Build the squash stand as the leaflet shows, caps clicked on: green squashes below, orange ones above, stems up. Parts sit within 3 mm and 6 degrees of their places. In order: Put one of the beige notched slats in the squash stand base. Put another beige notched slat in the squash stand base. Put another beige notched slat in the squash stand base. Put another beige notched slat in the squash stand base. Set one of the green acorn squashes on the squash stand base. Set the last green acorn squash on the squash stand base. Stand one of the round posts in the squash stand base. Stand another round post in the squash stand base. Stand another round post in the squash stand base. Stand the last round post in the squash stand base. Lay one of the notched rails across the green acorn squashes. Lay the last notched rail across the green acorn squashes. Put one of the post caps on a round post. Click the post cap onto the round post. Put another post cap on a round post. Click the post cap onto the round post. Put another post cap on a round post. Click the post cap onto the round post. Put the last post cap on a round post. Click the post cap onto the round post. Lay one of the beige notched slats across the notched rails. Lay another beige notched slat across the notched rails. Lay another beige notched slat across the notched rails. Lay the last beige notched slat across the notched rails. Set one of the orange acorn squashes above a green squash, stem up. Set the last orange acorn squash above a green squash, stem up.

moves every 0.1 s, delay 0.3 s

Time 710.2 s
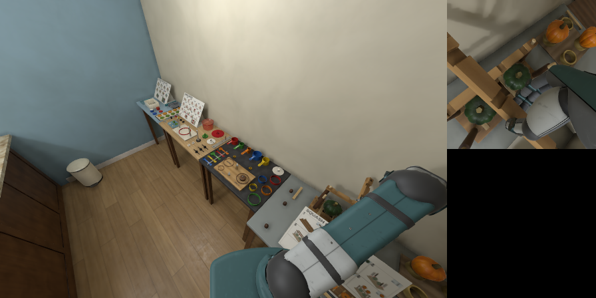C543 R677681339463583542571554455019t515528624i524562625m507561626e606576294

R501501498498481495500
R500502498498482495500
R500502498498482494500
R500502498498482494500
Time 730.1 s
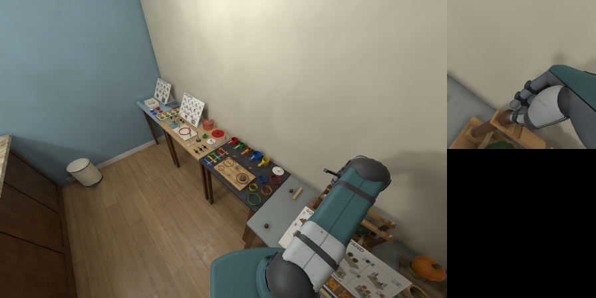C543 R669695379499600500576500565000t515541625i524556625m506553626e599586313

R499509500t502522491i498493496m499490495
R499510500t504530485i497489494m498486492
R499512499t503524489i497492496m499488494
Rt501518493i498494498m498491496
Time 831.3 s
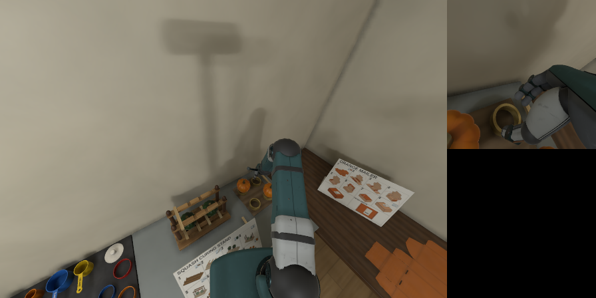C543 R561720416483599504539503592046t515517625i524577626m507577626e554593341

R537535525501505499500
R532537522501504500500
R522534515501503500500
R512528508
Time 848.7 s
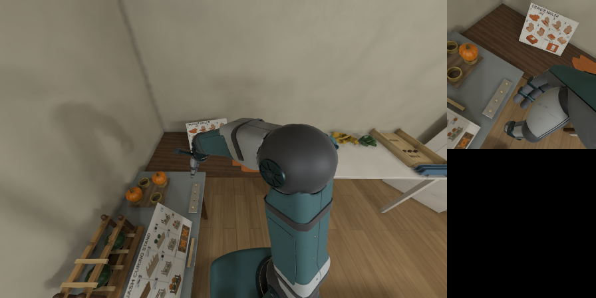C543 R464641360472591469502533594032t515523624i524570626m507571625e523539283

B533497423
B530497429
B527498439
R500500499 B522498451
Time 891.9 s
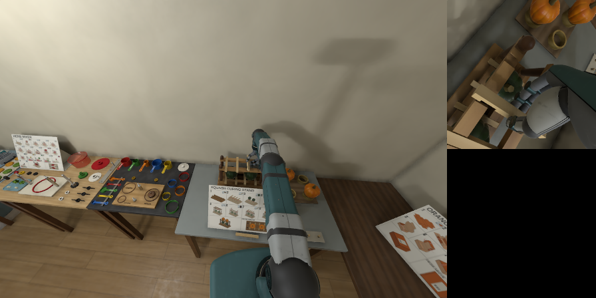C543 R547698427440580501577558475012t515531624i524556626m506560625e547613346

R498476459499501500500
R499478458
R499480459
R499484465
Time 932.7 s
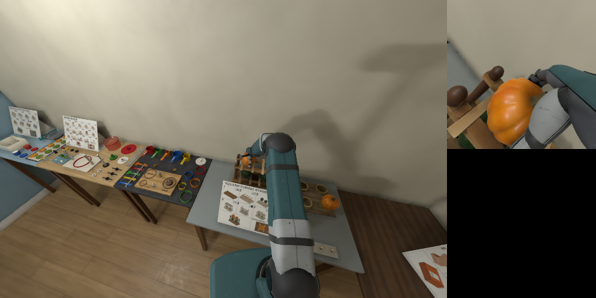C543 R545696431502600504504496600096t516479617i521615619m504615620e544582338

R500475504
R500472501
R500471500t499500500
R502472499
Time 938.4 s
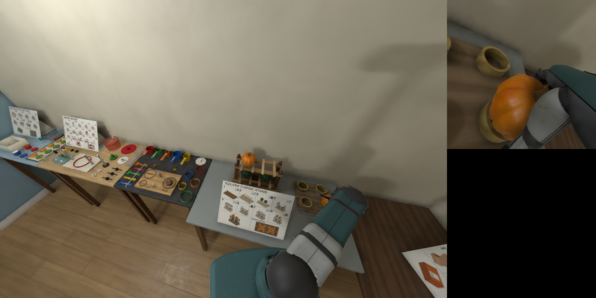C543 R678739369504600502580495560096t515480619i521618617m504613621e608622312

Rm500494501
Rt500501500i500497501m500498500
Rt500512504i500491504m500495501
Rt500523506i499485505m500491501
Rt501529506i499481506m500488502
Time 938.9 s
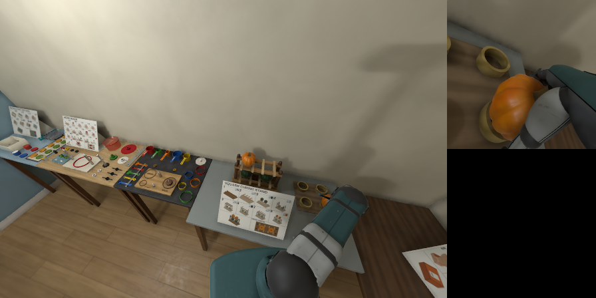C543 R678739369504600502580495560096t515479618i521618617m504608624e608622312

R498501499500500500500t501523503m500490501
Rt500518501i500486504m500489501
Rt500517501i499485504
Rm500488501
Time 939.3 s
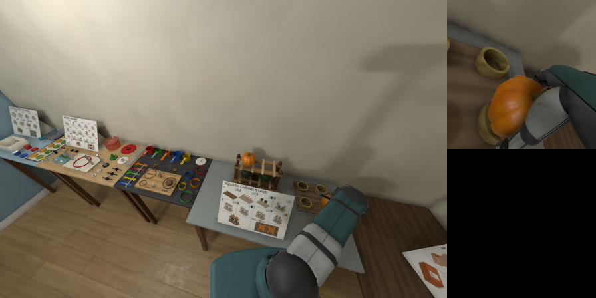C543 R678739369504600502580495560096t515495623i521609620m504604625e608622312

Rt501518501
hold
Rm501490501
R499499499
R499495499
R499490499
R500484500
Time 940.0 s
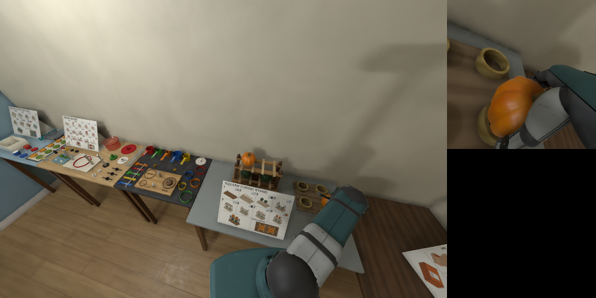C543 R678739369504600503580495560090t515499624i521606621m504602626e608622312

R496479503
R487473507500498500500
R477468512500496500500t500522501i500488503
R468465517500495500500
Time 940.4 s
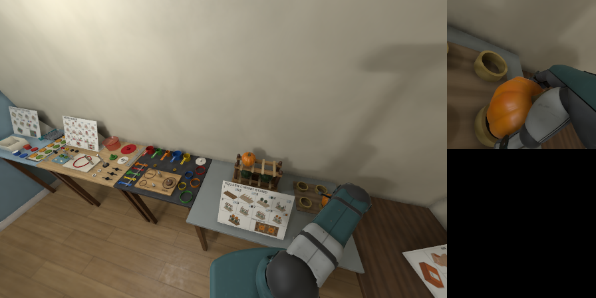C543 R677735369504600502580495560090t516497624i521604622m504601626e608618312

R462465519500494500500
R461464520500493500500
R460465521500493500500
R459466522500492500500
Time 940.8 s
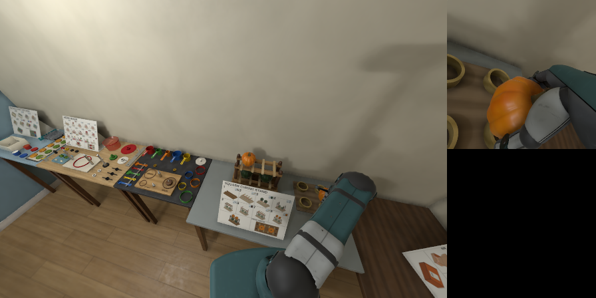C543 R667722374504600503576495565091t516497624i521605622m504601626e604605315

R459467522499492501500
R458467522500492501500
R458467522500492500500
R458468522500492500500
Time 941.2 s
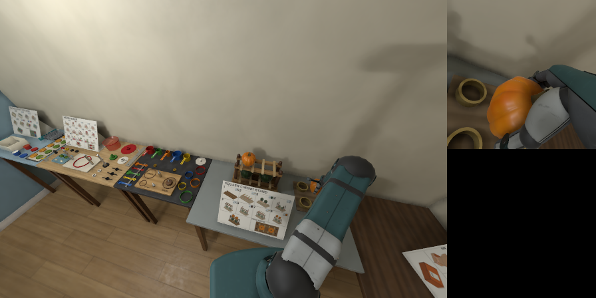C543 R651709383504600504568494573091t516497624i522605622m504601626e595589318

R457469523500492501500
R456470523500492501500
R456471523500492500500
R456472523500491500500
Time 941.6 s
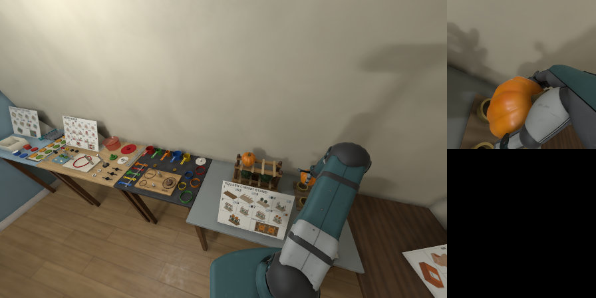C543 R634696392504600504560495580091t516497624i522605622m504602626e585578320

R455474523500491500500
R455474524500491500500
R454477524500491500500
R452481524500491501500
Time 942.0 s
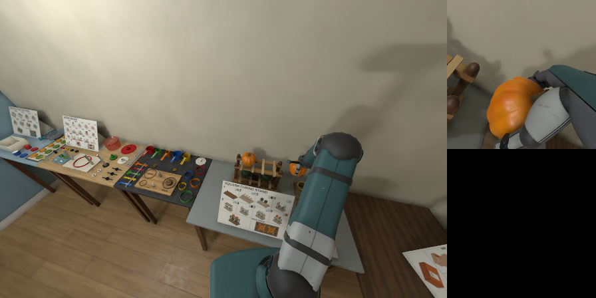C543 R616684401503600504549495587091t516497624i522605622m504602626e575569320

R452488524501491501500
R454496523501492500500
R461508520500493500500
R470520515500494500500
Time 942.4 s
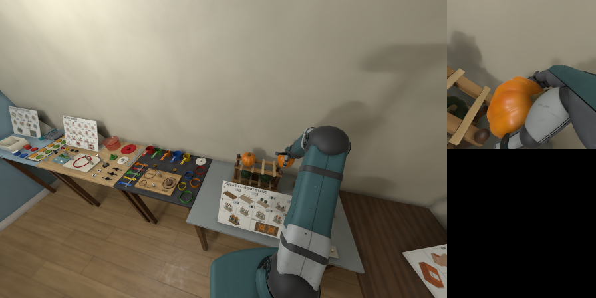C543 R597676412502600504537495593091t516497624i522605622m504602626e565565321

R480527510
R490527505
R496519501
R498508499500500500500
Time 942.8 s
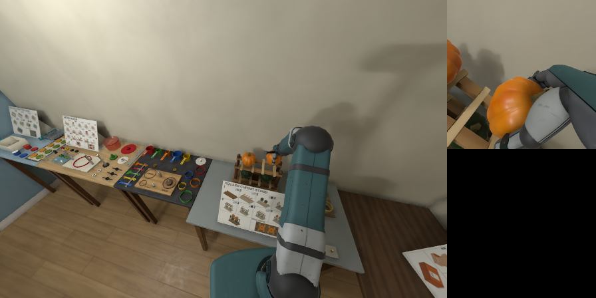C543 R583682419502600505528495596091t516497624i522605622m504602626e560568326

Rt499522501i498488503m501491500
hold
hold
R501503501
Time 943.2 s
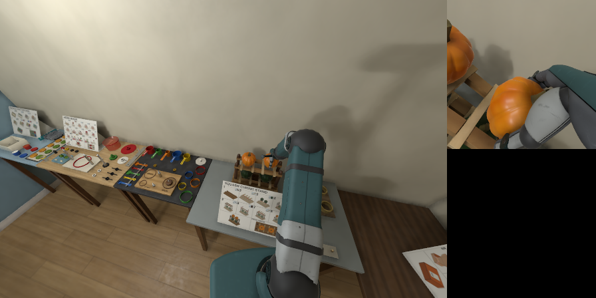C543 R581689420501600505527495596091t516497624i522605622m504602626e559574330

R502507503499499500500
R502510503498499500500
R501511502
R501511500
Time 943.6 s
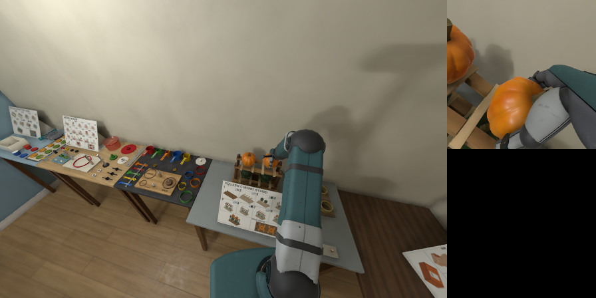C543 R581689420501600505527495596092t515497624i521606622m504602626e559574331

R500508499
R500504499
hold
hold
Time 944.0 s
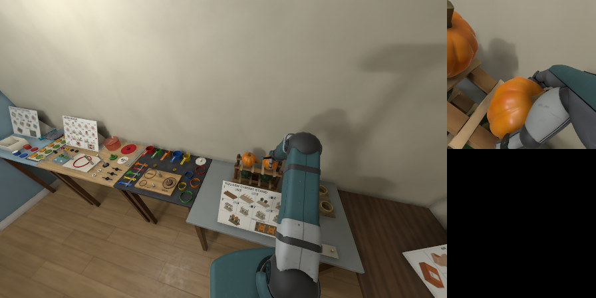C543 R581695421501600503527497596092t515497624i521606622m504602626e560578333

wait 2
R500500499t500516502i499491503m501493501
Rt500505501i500497501m500498500
Rt500499500i500501499m500501500
Rt500498500i500503498m500503499
Rt500496500i500505497m500505498
Rt500483494i499516490m500510494
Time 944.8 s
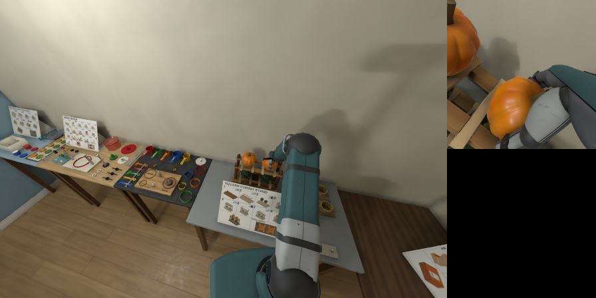C543 R581696421501600503527497596094t515496624i521607622m504602626e560579333

Rt500483493i500517489m500512494
Ri500510494m500507496
Rt500497498i500500501m500502499
Ri500494506
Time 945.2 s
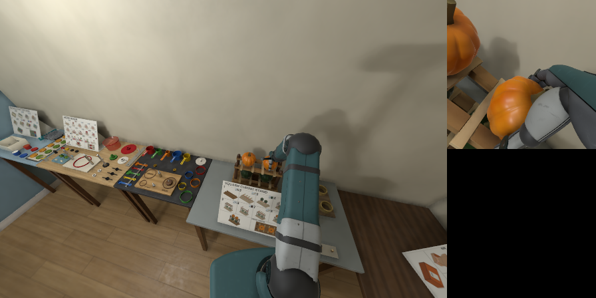C543 R581696421501600503527497596096t515489623i521614617m504608624e560579334

Ri500491507
hold
Rt502501500i500495503
R500498501
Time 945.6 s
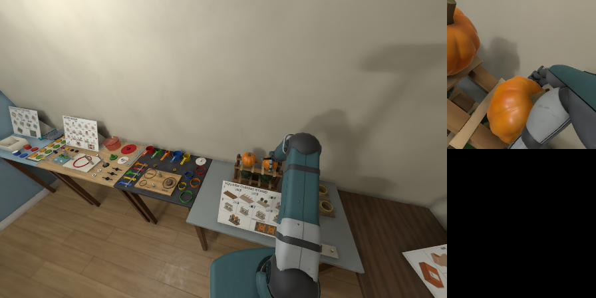C543 R581696421501600503527497596096t515478618i521622614m504615620e560579334

R501491502
R501482504
R501475503
R500472501
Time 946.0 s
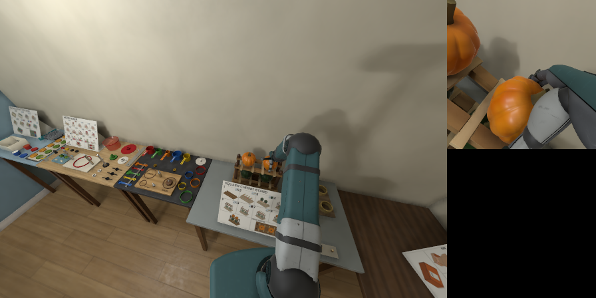C543 R581696421501600503527497596096t517479618i521615619m504615620e560579333

R500471500
R500473500t498497499i500507495m500508495
R500483500t498488493i500515488m500511491
R500494500t498485489i500514489m500511491
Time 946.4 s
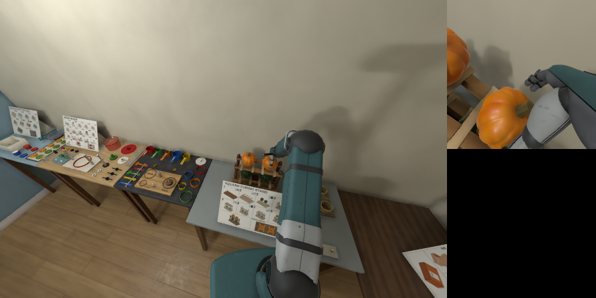C543 R582687422501600503527497596096t517479618i521614619m504615620e559574331

Rt497489491m500509493
Rt500496495m500506496
Rt501498497
hold
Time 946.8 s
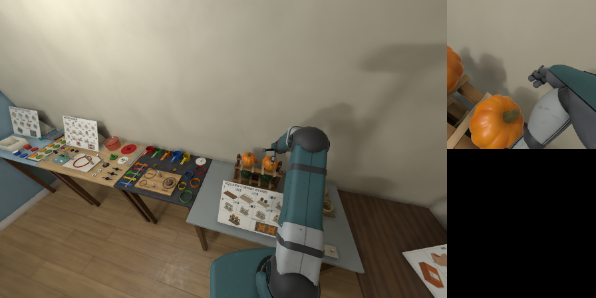C543 R582679422501600503527497596096t515469612i521627609m504625612e559570328

hold
hold
R500489498
R499478494
R497471487
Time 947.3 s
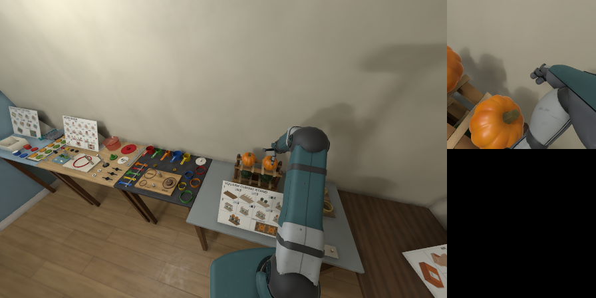C543 R582679422501600503527497596096t515464606i521630607m504630608e559570328

R495471480
R494471474
R493472470
R493476472
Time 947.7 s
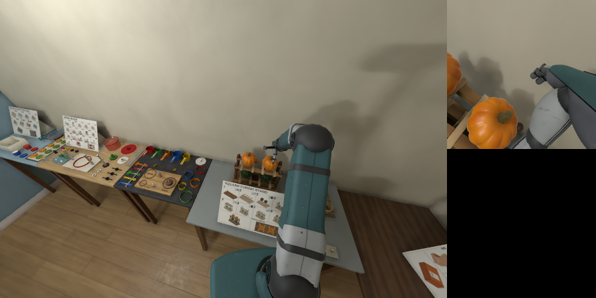C543 R581672420502600503527496596096t515463606i521630607m504630608e557564323

R494482478
R497491488
hold
hold
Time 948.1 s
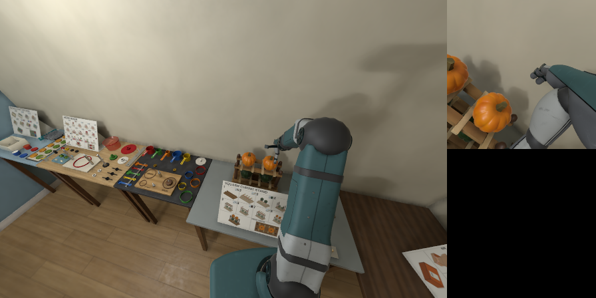C543 R578660409502600504527496596096t515463606i521630607m504630608e554553312

hold
hold
hold
hold
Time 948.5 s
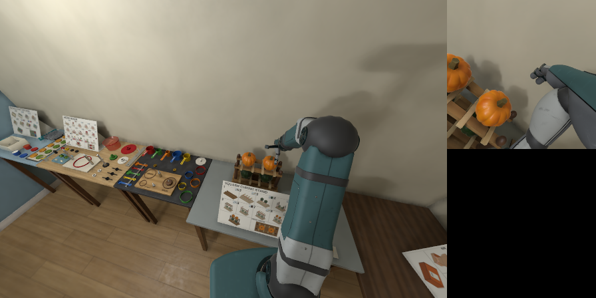C543 R577658405502600503527497596096t515463606i521630607m504630608e553551309

hold
hold
R500500500500500500500
hold
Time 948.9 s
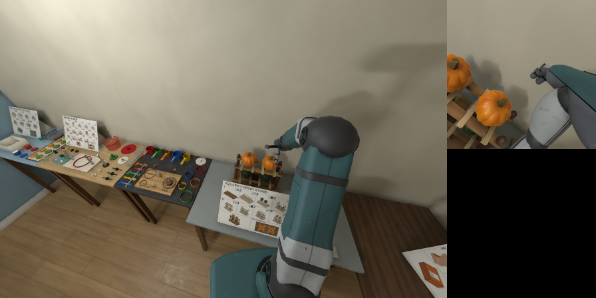C543 R577658405502600503527497596096t515463606i521630607m504630608e554551309

hold
hold
hold
hold
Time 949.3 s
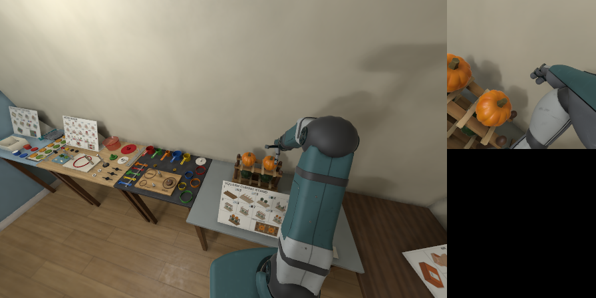C543 R577658405502600503527497596096t515463606i521630607m504630608e554551309

hold
hold
hold
hold
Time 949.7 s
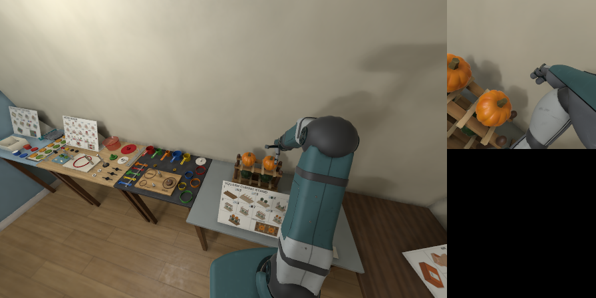C543 R577658405502600503527497596096t515463606i521630607m504630608e554551309

done
